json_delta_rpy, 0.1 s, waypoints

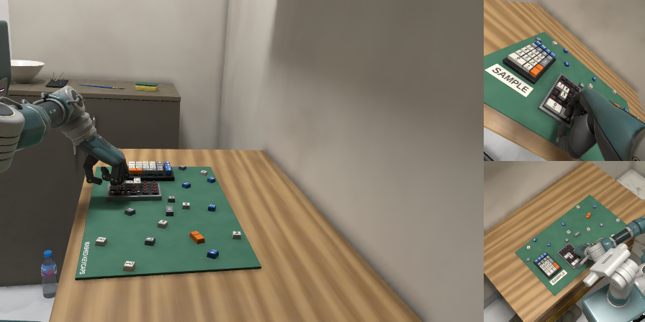R 389 -55 34, -8 0 -100, 98 18 -8, 8, tips 18 30 107, 18 63 107, 6 44 74, -10 41 65, -22 40 58. Base. Camera 634 -1065 463, 8 95 -32, 99 -5 9

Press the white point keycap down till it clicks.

{"arm": {"position": {"x": -0.8, "y": -0.8, "z": -8.1}, "rotation": {"roll": 0.0, "pitch": -0.6, "yaw": -0.2}, "grip": 0.09, "index": {"index_x": -0.6, "index_y": 0.8, "index_z": 2.2}, "middle": {"middle_x": -0.2, "middle_y": 0.0, "middle_z": -0.1}, "ring": {"ring_x": 0.0, "ring_y": -0.5, "ring_z": 0.3}, "little": {"little_x": 0.6, "little_y": -0.5, "little_z": 0.5}}, "base": {"forward": -0.3, "left": -0.6, "turn_left": 0.0}}
